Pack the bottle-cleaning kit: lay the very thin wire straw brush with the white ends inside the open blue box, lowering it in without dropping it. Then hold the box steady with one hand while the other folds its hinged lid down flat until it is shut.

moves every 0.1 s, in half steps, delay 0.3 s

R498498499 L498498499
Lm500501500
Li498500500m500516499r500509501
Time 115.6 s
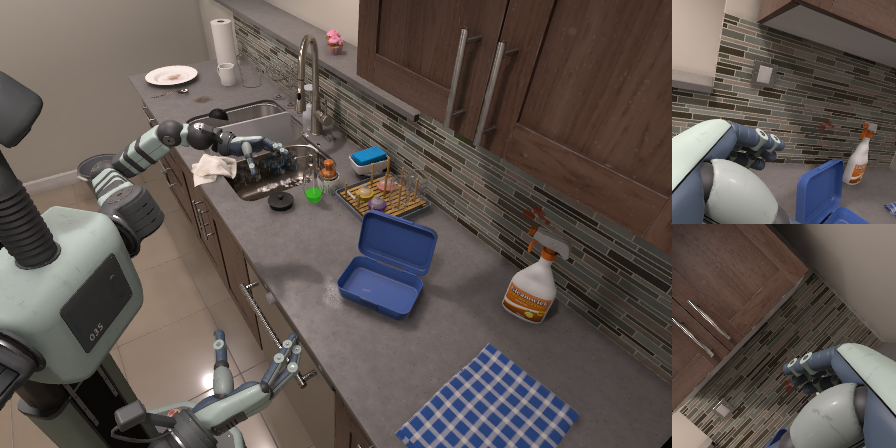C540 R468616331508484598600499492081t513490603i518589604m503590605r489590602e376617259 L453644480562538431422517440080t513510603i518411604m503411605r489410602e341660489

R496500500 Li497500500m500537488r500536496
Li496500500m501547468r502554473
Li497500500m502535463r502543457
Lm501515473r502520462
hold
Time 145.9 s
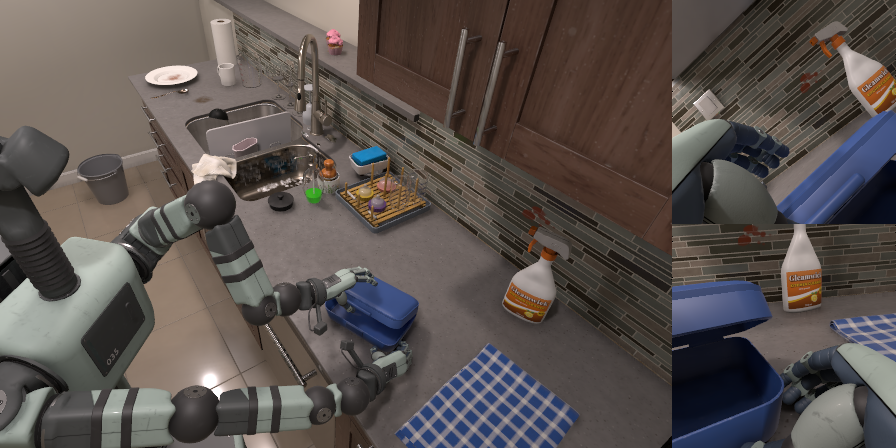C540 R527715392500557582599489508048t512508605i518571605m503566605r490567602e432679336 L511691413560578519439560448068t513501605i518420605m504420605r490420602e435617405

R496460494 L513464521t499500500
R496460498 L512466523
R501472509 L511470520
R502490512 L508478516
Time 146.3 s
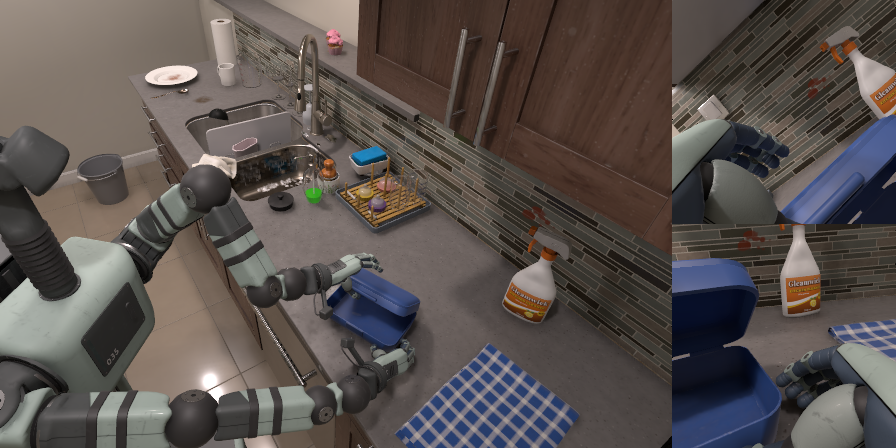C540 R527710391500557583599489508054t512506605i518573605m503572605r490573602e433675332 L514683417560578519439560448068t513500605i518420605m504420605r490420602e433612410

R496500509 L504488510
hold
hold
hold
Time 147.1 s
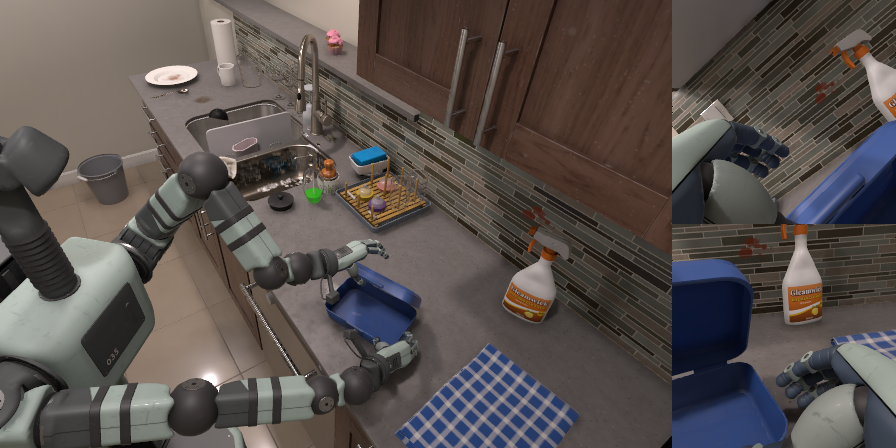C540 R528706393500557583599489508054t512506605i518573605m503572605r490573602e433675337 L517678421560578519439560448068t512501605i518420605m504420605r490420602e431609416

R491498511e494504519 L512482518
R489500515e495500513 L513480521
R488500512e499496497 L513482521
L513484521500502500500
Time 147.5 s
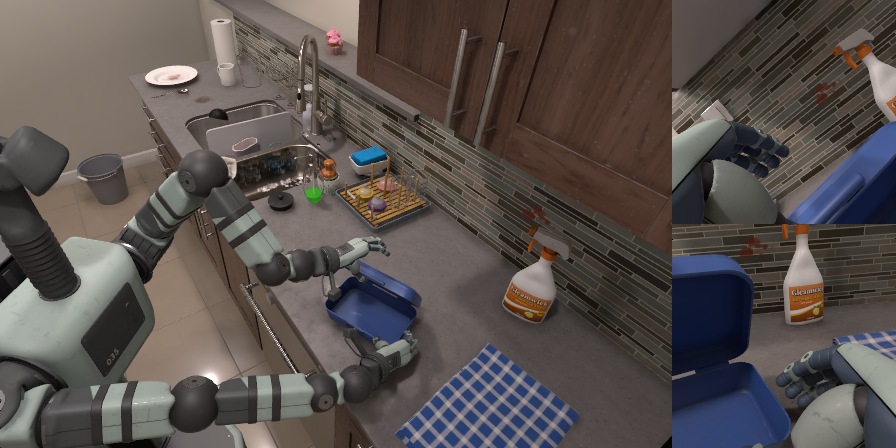C540 R528707394500557582599489508054t512506605i518573605m503572605r490573602e432675339 L518676423559578519439559448068t512501605i518420605m504420605r490420602e431608417

Rt501500500 L515486521499502502500
L513486521
R492498499 L512488518499500502500
L509492515
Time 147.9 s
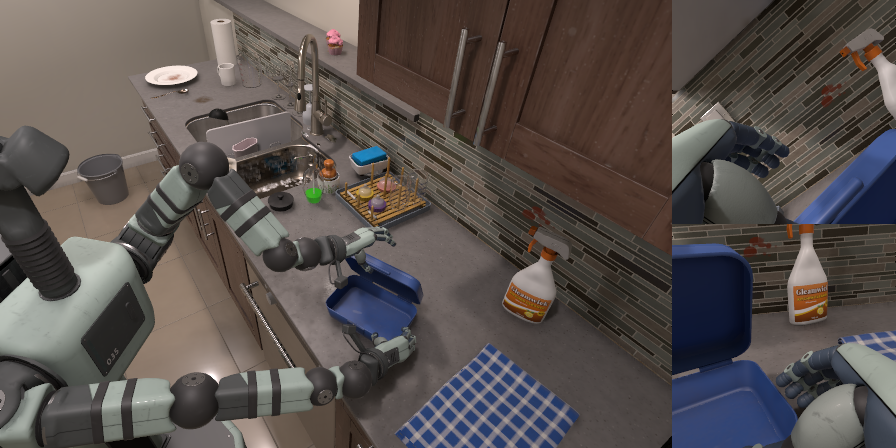C540 R528707396500557582599489508054t513506605i518573605m503572605r490573602e432675340 L522673428559578519438559448068t512501605i518420605m504420605r490420602e431607422

L507494514
L508494512497500501500
Rt499500500 L508494512
L507494514499500502500
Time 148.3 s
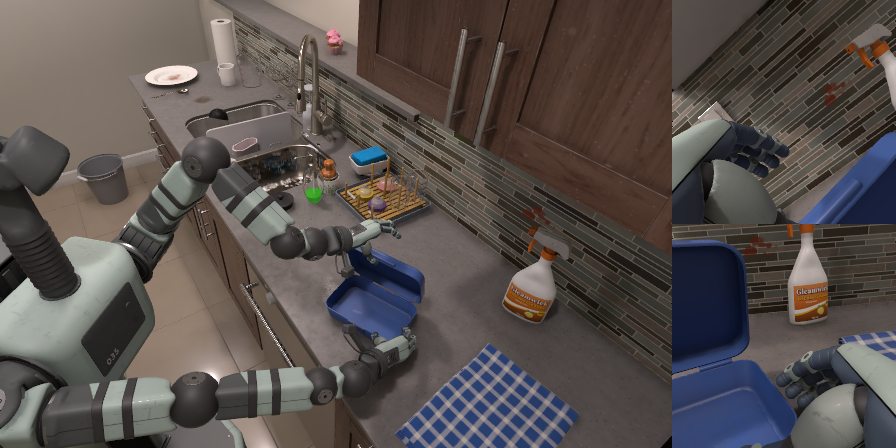C540 R528707396500557582599489508054t513506605i518573605m503572605r490573602e432675341 L525671432558579518438558448068t512501605i518420605m504420605r490420602e431607426

L508496512
L506496511
L506496511499500502500
L506496511
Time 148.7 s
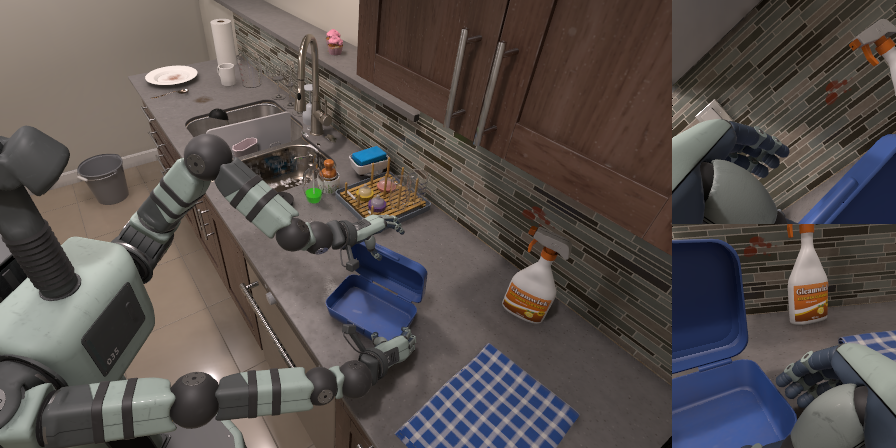C540 R528707396500557582599489508054t513506605i518573605m503572605r490573602e432675341 L527670435557580517437557447068t512501605i518420605m504420605r490420602e431607429

L503496508
hold
L498498499
hold
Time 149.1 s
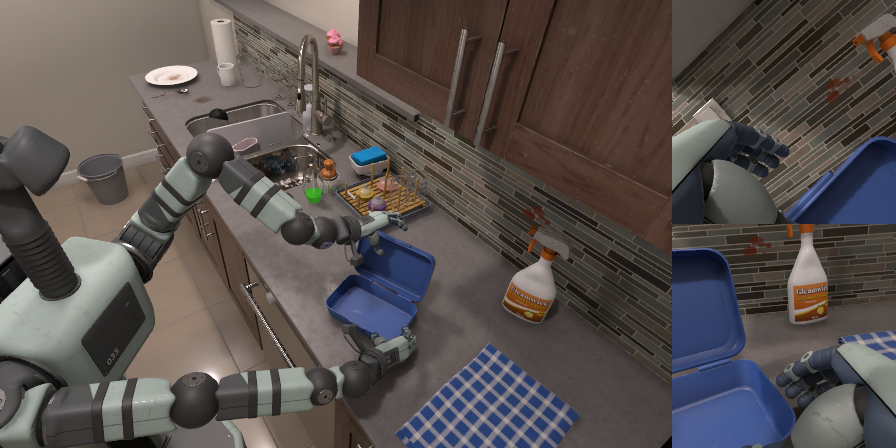C540 R528707396500557582599489508054t513506605i518573605m503572605r490573602e432675341 L529670438556581517436556447068t512501605i518420605m504420605r490420602e431607431

hold
hold
hold
L495496496
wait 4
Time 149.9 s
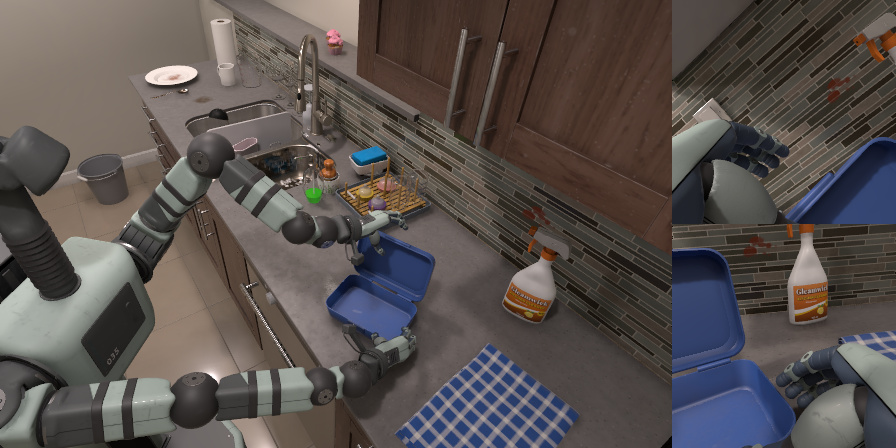C540 R528707396500557582599489508054t513506605i518573605m503572605r490573602e432675340 L529670438556581517436556447068t512501605i518420605m504420605r490420602e431607431

Lt500502500i499498500m500508499r500503500
Lt500505500i497498500m500524491r500520496
Lt501506499i496493499m501538474r501541479
Lt500507499i496493499m502533463r501539463
Lm502518468r500524462
Lt500503499
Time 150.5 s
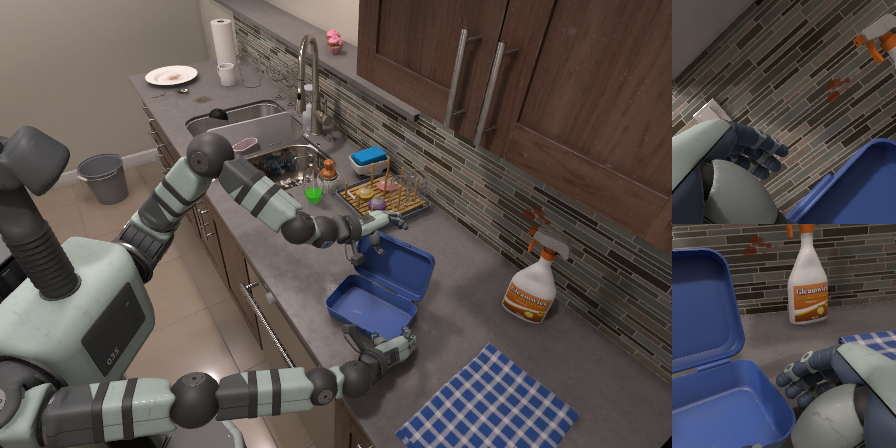C540 R528707396500557582599489508054t513506605i518573605m503572605r490573602e432675340 L529670438557581517436556447066t512503605i517418605m503430603r490426602e431607431

hold
Lr501500495
Lt500501500r500500496
hold
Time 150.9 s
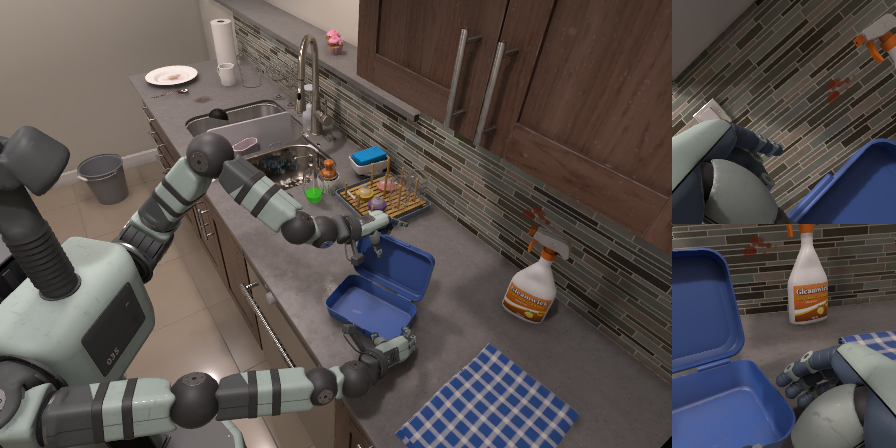C540 R528707396500557582599489508054t513506605i518573605m503572605r490573602e432675340 L529670438557581517436556447059t512510603i513413605m505463564r491466561e431607431

hold
hold
R493494480t500498500i500502500m500503500r500503500 L478500506500502504500t500498501i500503501
R490492461t500494500i500506500m500506500r500506500 L455500518503502508500t500494501i500506500
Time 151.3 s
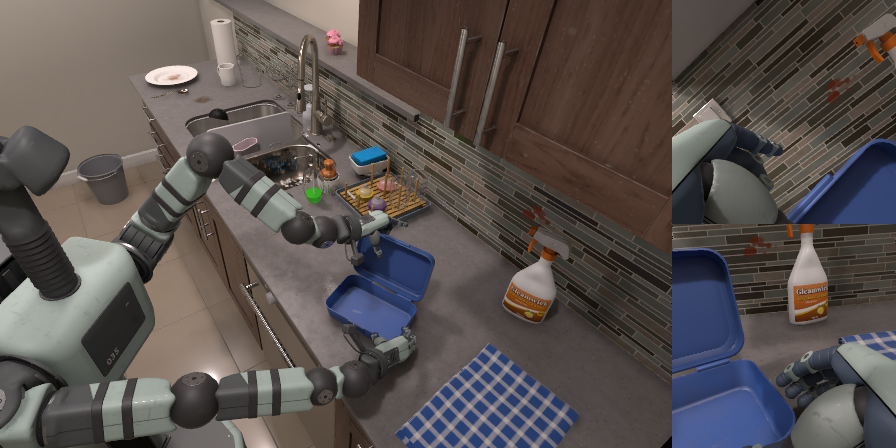C540 R528707396500557582599489508054t513506605i518573605m503572605r490573602e432675340 L529670438557581517436556447060t512511603i513413605m505463563r492466556e431607431

R481496442503504499500t500491500i500509500m500509500r500509500 L438498528504504510500t500492500i500509495
R472504432503504497500t500490500i500508501m500510500r500510500 L426500536505504515500t500491496i500510491
R468510432506504496500t500493500i500507500 L421506549506504518500t500490491i500509488
R467514438506504496500 L422512561507504520500t500490488i500509491
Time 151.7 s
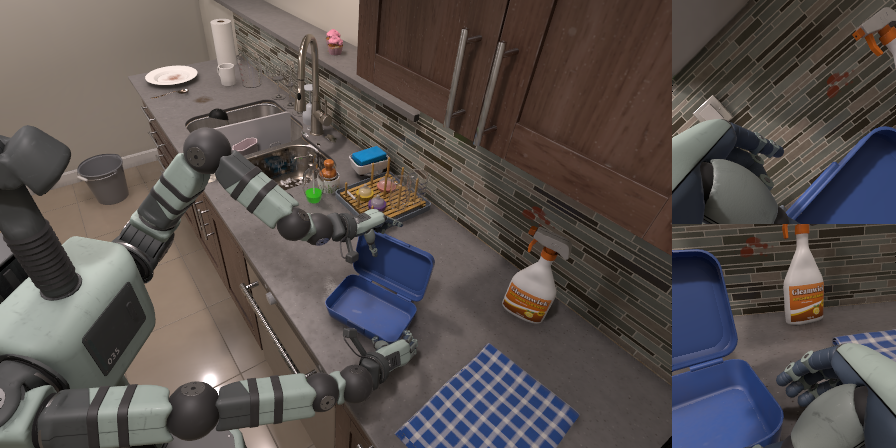C540 R528707393500557582599489508059t513504605i518575605m503575605r490576602e434672332 L525670440554582517434554448055t513508604i513417606m505463563r491466555e429605433

R474514448503504497500 L433518572507504520500t500489490i500509495
R479510457503504499500 L445522579507506520500t501489494i501509498
R484508467503502499500 L460526585506506518500t501490497i501509499e469514578
R489506476503502499500 L473530589506504518500t501490499i501510500e483512551
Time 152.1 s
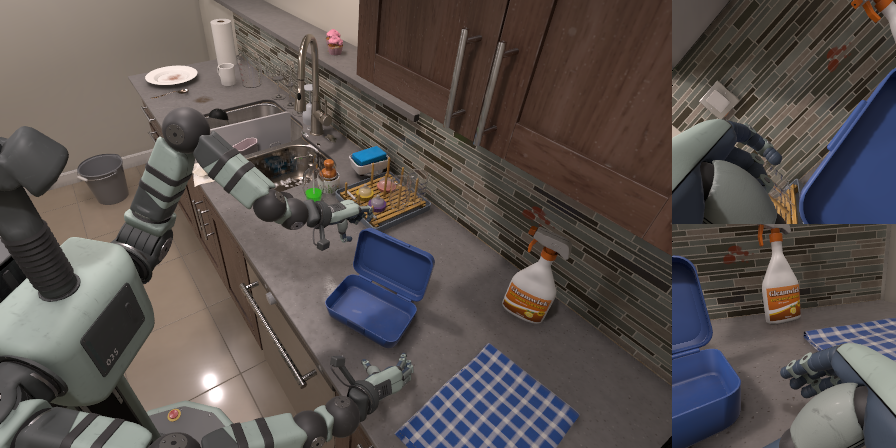C540 R522708378505553584599486503078t512494605i518585605m503585605r489585602e432668309 L508672451544588519426547452035t513495596i513431594m505463563r491466555e417599444

R492504488 L487534592506504516500t501491500i501505500e496512531
L500534593505504513500i501505500e509516525
L507534592503502512500t500496500i500501500e524516510
L511536592503502512500t499504499i500505498m500500499e541516491
